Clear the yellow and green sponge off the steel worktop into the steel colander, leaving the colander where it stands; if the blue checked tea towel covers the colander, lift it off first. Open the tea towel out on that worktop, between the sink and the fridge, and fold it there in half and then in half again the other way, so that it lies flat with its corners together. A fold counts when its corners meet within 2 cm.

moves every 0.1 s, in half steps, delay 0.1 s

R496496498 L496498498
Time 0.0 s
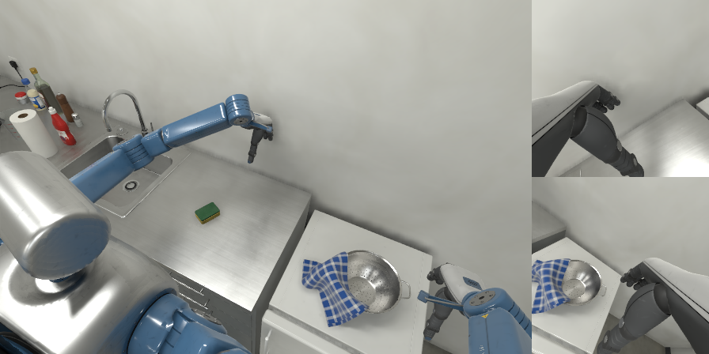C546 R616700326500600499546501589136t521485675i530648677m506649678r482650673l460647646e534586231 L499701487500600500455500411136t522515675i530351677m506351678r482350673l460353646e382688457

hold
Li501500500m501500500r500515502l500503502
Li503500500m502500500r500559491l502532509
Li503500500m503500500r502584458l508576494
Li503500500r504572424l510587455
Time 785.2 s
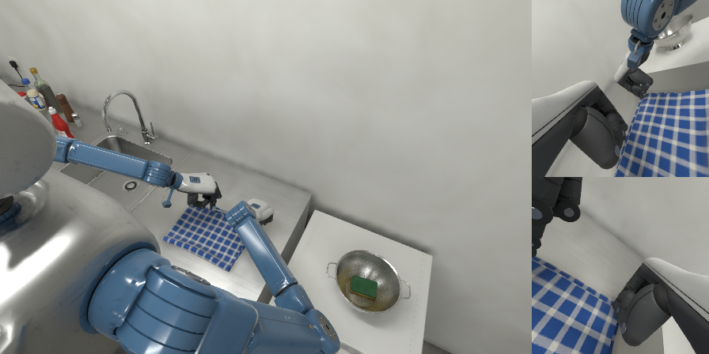C546 R494771435501600502545497589000t530562614i525566676m509562606r486557594l469555585e534712307 L450747444517598505406518469000t530438614i524432677m509438605r485442594l469445585e304665443

hold
hold
Ri499505502
Ri499506502
R502496496
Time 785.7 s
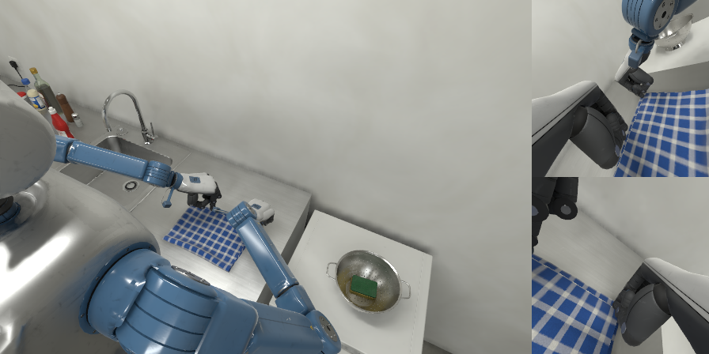C546 R494771435501600502545497589000t530562614i525566676m509562606r486557594l469555585e534712307 L450747444517598505406518469000t530438614i524432677m509438605r485442594l469445585e304665443

R502484496
R500470496i499504501
R500462496i500498499
R501464486i501497499e514490503
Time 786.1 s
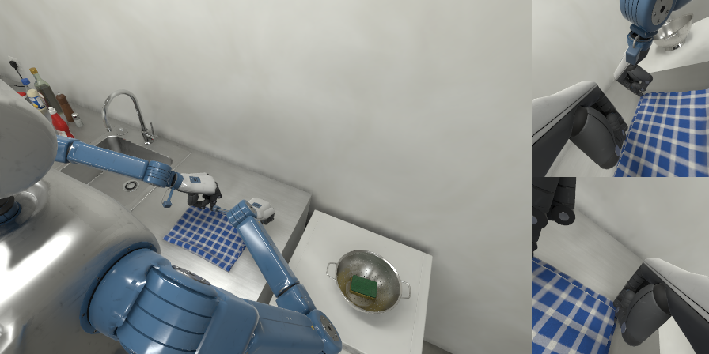C546 R494768435501600502545497589000t530562614i524571678m509562606r486557594l469555585e535711307 L450747444517598505406518469000t530438614i524432677m509438605r485442594l469445585e304665443

R503468472e520488489
R506474454e521488473
R507476442e522488461
R507482442i499502501e522488459
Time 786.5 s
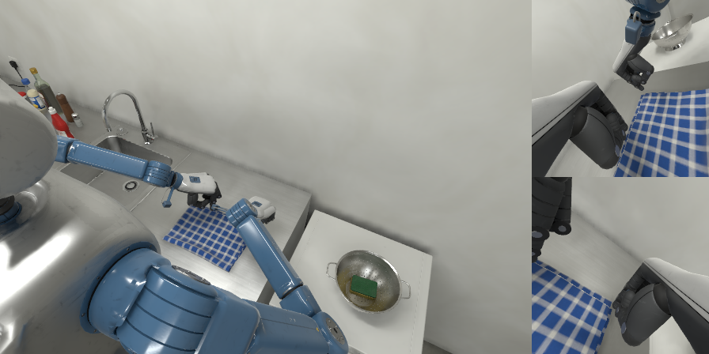C546 R495761429501600502545497589000t530562614i525566676m509562606r486557594l469555585e539709303 L450747444517598505406518469000t530438614i524432677m509438605r485442594l469445585e304665443

R506486452
R504490468
hold
hold
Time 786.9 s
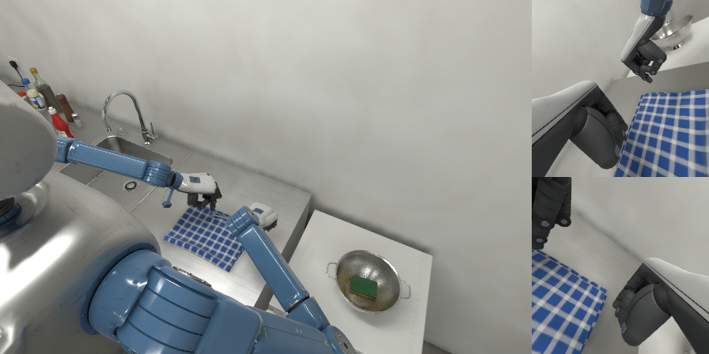C546 R497758419501600503545497589000t530562614i524568677m509562606r486557594l469555585e543707295 L450747444517598505406518469000t530438614i524432677m509438605r485442594l469445585e304665443

hold
R498498498
L504500498500504498500
R500500498502500502500 L512502497500508496500
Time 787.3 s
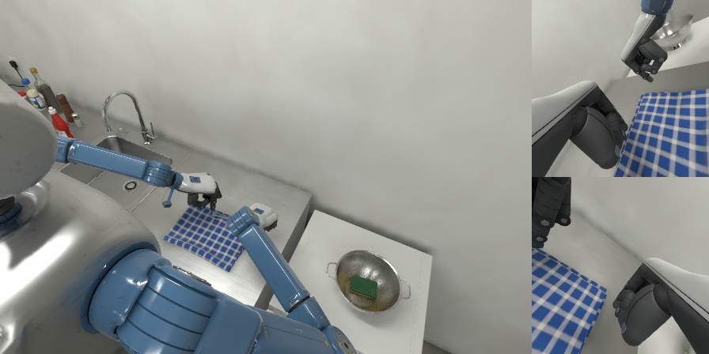C546 R496758419501600502545498589000t530562614i524568677m509562606r486557594l469555585e542707295 L450747444517598505406518470000t530438614i524432677m509438605r485442594l469445585e304665443

R500504500502500504500 L522506497500516492500
R500506502502500504500 L530510497500524490500
R500508504502500504500 L536514500499528486500
R500508504502500506500 L540512500497532484500
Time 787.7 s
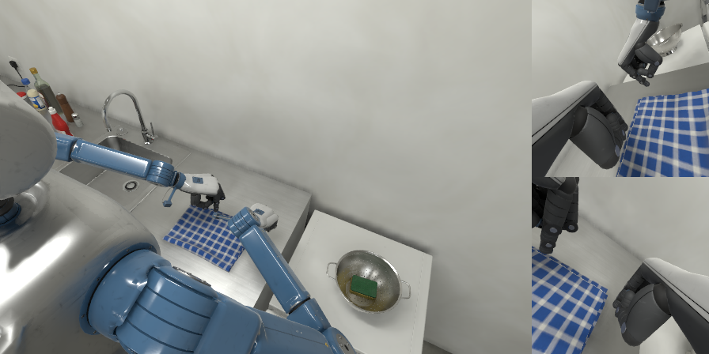C546 R496759420499600503545498589000t530562614i524568677m509562606r486557594l469555585e542707294 L455749444522598503404522480000t530438614i524432677m509438605r485442594l469445585e307664445

R500508504504500506500 L538512500497530486500
R502508504504500504500 L534508502497526486500
R500508502504500504500 L532510498497524488500
R500506502504500506500 L532508500499524488500
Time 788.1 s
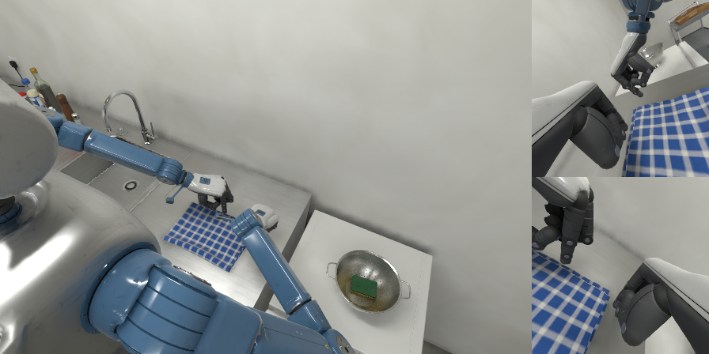C546 R496762421495600505545498589000t530562614i524568677m509562606r486557594l469555585e542707293 L464752444533594495406533503000t530438614i524432677m509438605r485442594l469445585e322650456

R500508504504500506500 L534510502499526488500
R502510506502500506500 L536512504499528488500e636420536
R500512506502500508500 L538512504499530488500
R500510506504500508500 L540514502497532488500e619476508
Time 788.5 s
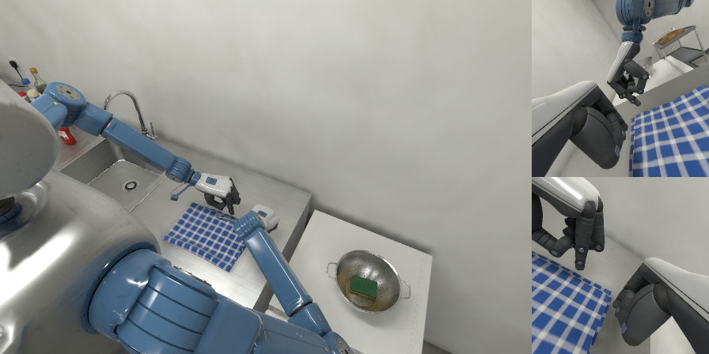C546 R496764423492599507545498589000t530562614i524568677m509562606r486557594l469555585e542707292 L471754444540591489411541518000t530438614i524432677m509438605r485442594l469445585e339639462

R498510504506500506500 L538516500497532488500e594508498
R498510504504500506500 L532520494500526490500e572530493
R498508504504500506500 L530520493500516494500e548540490
R498506504 L530524491500506496500e531548488
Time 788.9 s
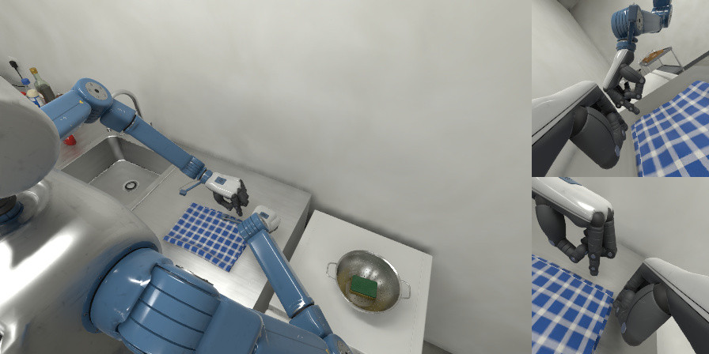C546 R496766424487599509545498589000t530562614i524568677m509562606r486557594l469555585e542707291 L480757445544587479421549537000t530438614i524432677m509438605r485442594l469445585e359638463

R498504504502500504500 L530528491e523552487
R498504502502500504500 L525532487500500500500e517554485
R500504502 L522528491e513548485
R498502500502500502500 L516518493e516532489
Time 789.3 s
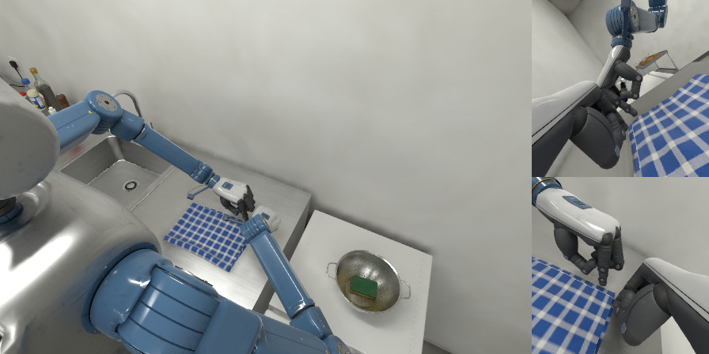C546 R496768426483598511545498589000t530562614i524568677m509562606r486557594l469555585e542708290 L486764442544586476423550539000t530438614i524432677m509438605r485442594l469445585e363648460

hold
L500500498
L496498498
hold
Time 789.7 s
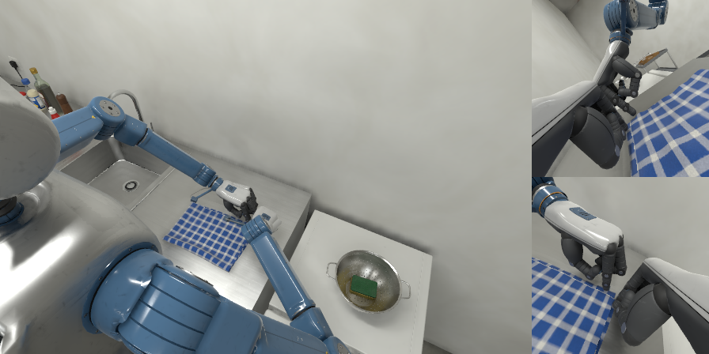C546 R496768426482598512545497589000t530562614i524568677m509562606r486557594l469555585e541708289 L489767442544587477423550539000t530438614i524432677m509438605r485442594l469445585e365651459

hold
R498504500 L498504500
R498510500 L498510498
R498514498 L498512498
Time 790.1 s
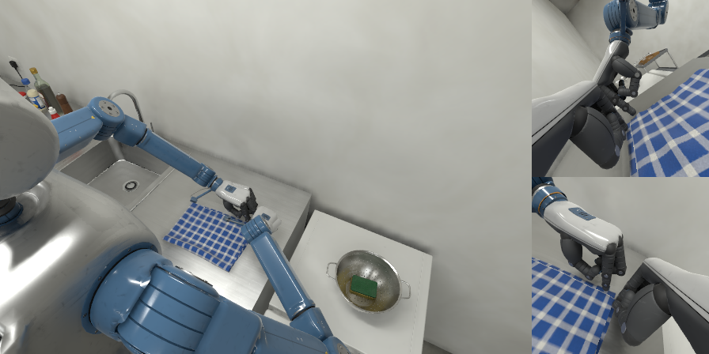C546 R496769426483598512545497589000t530562614i524568677m509562606r486557594l469555585e541708290 L489767442544587477423550539000t530438614i524432677m509438605r485442594l469445585e365652459

R498512498 L498510498
hold
R498504498
R498504500
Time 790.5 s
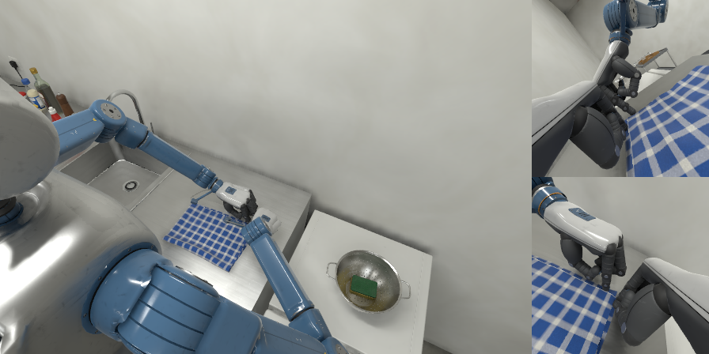C546 R496771426482598512545497589000t530562614i525567677m509562606r486557594l469555585e541708289 L489769442545586477423550539000t530438614i524432677m509438605r485442594l469445585e365654458

R498504502
R498502504i500502501 Li500501500
R500502506
R500502506i499504501
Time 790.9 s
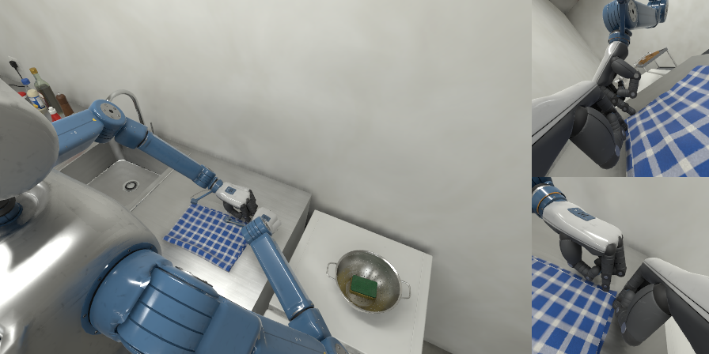C546 R496771427482598512545497589000t530562614i525566676m509562606r486557594l469555585e540709290 L489769442545586477423550539000t530438614i524431677m509438605r485442594l469445585e365654458

R500502506
R500502504i499505502
R500500504i499505502 Li500502499
Ri499506502
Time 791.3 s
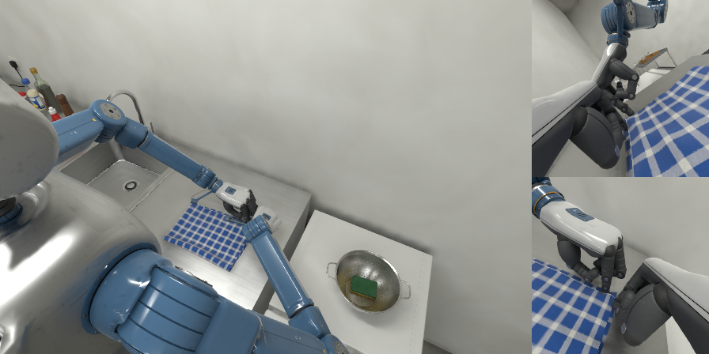C546 R496771428482598512545497589000t530562614i525565676m509562606r486557594l469555585e540709291 L489769442545586477423550539000t530438614i524431677m509438605r485442594l469445585e365654458

R498502500i499506502
Li500502499
Ri499506502 Li501503499
Li500502500
R498504500
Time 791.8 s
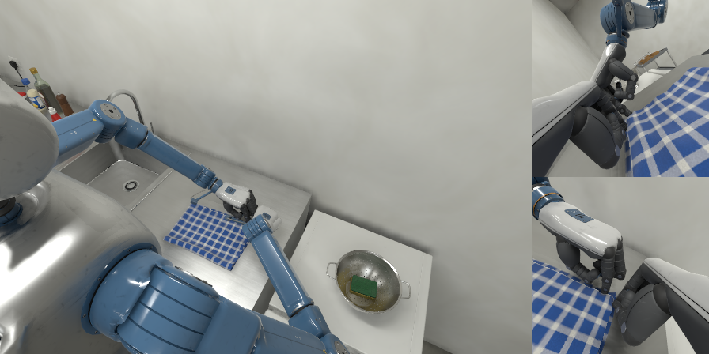C546 R497771429482598512545497589000t530562614i524568677m509562606r486557594l469555585e540709291 L489769442545586477423550539000t530438614i525433676m509438605r485442594l469445585e365654458

R500504502 Li500502499
R500504502 Li500501499
R500504502
R500504502
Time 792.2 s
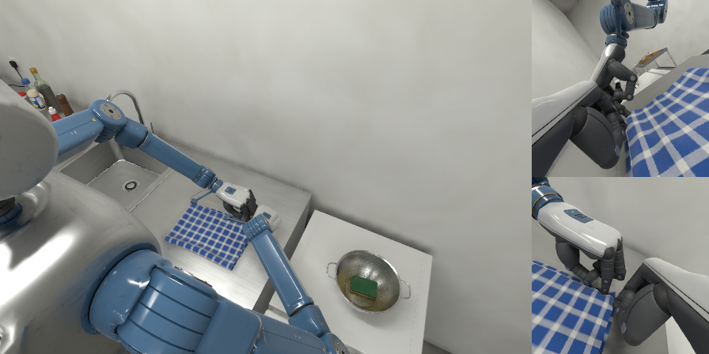C546 R497771429482598512545497589000t530562614i524568677m509562606r486557594l469555585e540709292 L489769442545587477423550539000t530438614i525433676m509438605r485442594l469445585e365654458

R500504502e503496512 Li500502499
R500504502 Li501504499
Li501506498
Li501507497
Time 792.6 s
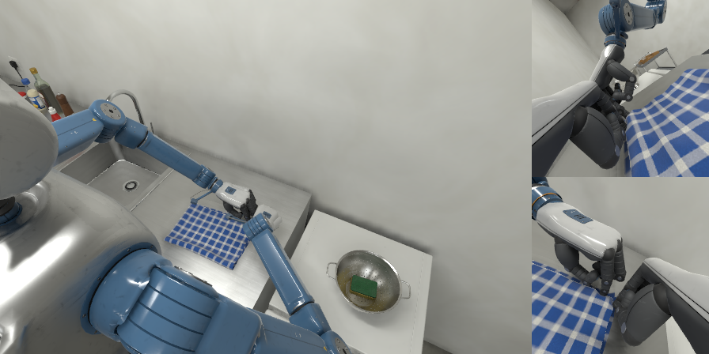C546 R497771430482598512545497589000t530562614i524568677m509562606r486557594l469555585e541708293 L489769442545587477423550539000t530438614i525434676m509438605r485442594l469445585e365654458

Li501507497
Li501506498
Li501505498
Li501505498
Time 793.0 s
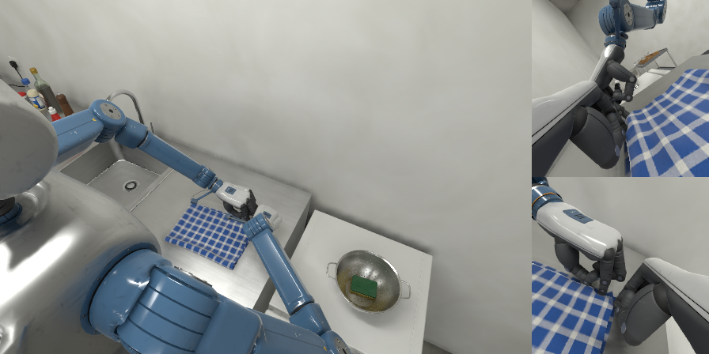C546 R497771430482598512545497589000t530562614i524568677m509562606r486557594l469555585e541708293 L489769442545586477423550539000t530438614i526439674m509438605r485442594l469445585e365654458

hold
hold
R500496496 Li500502499
R502490494
R502482490 Li500501499
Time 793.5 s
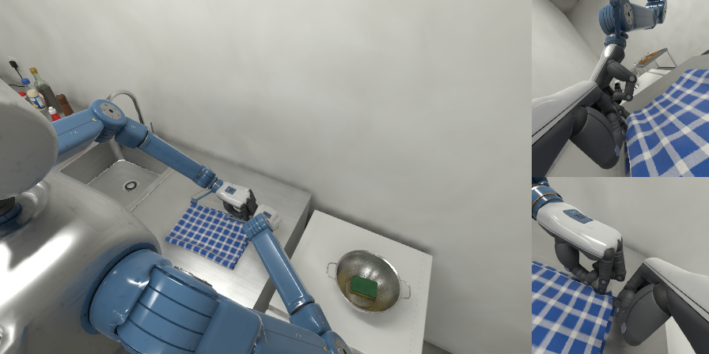C546 R497771430482598512545497589000t530562614i524571678m509562606r486557594l469555585e541708293 L489769442545586477423550539000t530438614i526441673m509438605r485442594l469445585e365654458

R501476484i500498499
R503472476i501496499
R503470472 L498502498
R503472474
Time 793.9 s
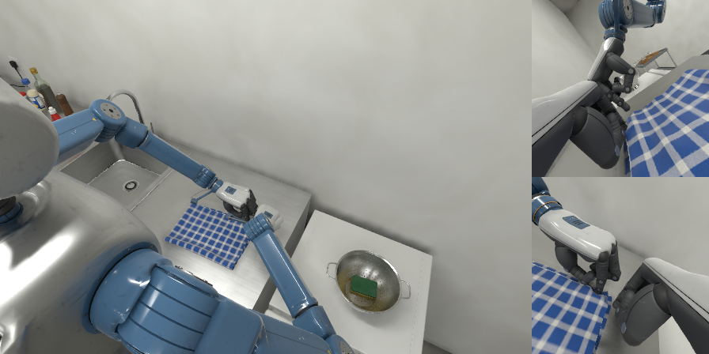C546 R498766426483598512545497589000t530562614i525567677m509562606r486557594l469555585e543706290 L489769442544586477423550539000t530438614i526440673m509438605r485442594l469445585e365653458

R501476480
R501486488 Li500502499
Li500503499
hold
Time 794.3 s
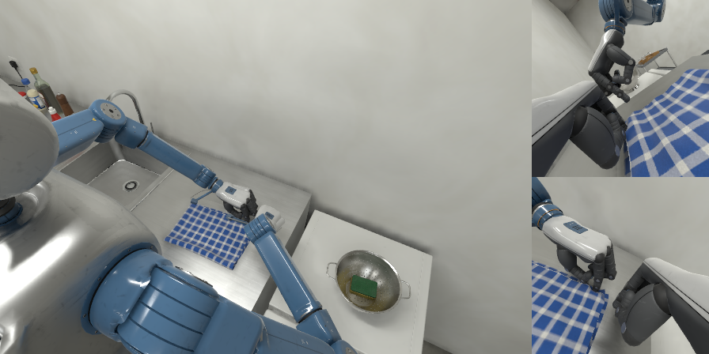C546 R499762423483598512545497589000t530562614i525568677m509562606r486557594l469555585e545704287 L489769442544586477423550539000t530438614i526441673m509438605r485442594l469445585e365654458

hold
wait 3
R496498500
hold
R498498500 Li500501499
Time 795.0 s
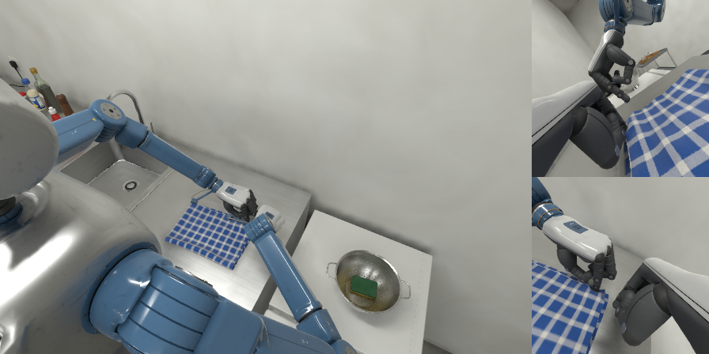C546 R499762423482598512545497589000t530562614i525568677m509562606r486557594l469555585e545704287 L489769442544586477423550539000t530438614i526441673m509438605r485442594l469445585e365654458

hold
hold
L500502498
L502502496i500502499
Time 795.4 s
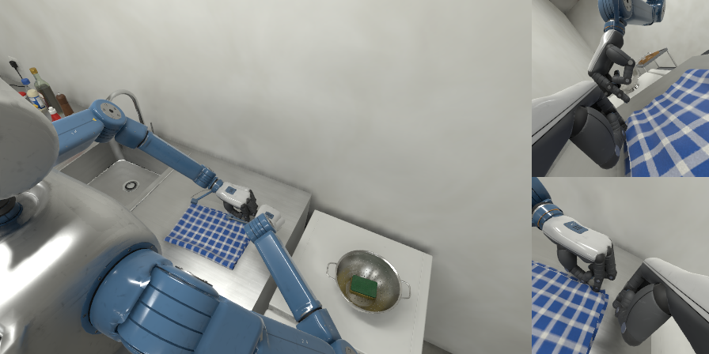C546 R499762423482598512545497589000t530562614i525568677m509562606r486557594l469555585e545704287 L489769442544586477423550539000t530438614i526441673m509438605r485442594l469445585e365654458

L504502496i500502499
L504502496i500502499
L506502494
L506502494i500501500
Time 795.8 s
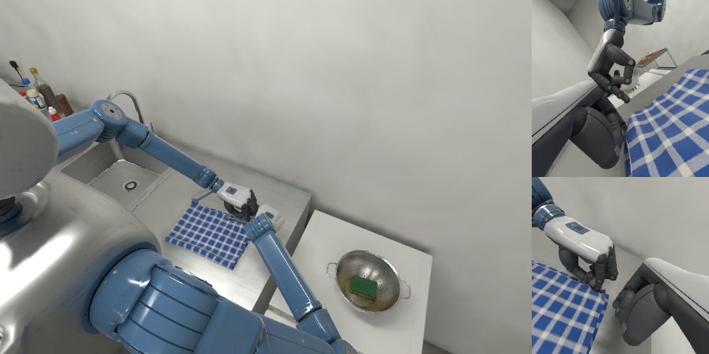C546 R499762423482598512545497589000t530562614i525568677m509562606r486557594l469555585e545704287 L490769441544587477423550539000t530438614i527443671m509438605r485442594l469445585e366654458

L506502494
L504502494
L504502494
Li500499501
